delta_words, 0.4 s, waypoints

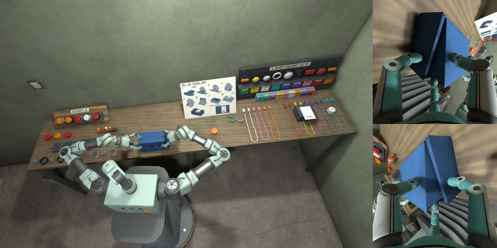R -289 1303 726, -68 71 19, 40 58 -71, 61, tips 0 -39 147, 33 19 147, -32 20 147. L -488 1304 716, 66 71 26, 33 -58 74, 61, tips 0 40 147, 33 -19 146, -31 -20 146. Base. Camera 2238, -9 83 55, 99 10 0

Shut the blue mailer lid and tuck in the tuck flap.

R down 1 near 1 tipnear 1 close 3t500502499i500500500m501499500 L down 1 near 1 tipnear 1 close 4t500496499i500500500m500503500 B500500500
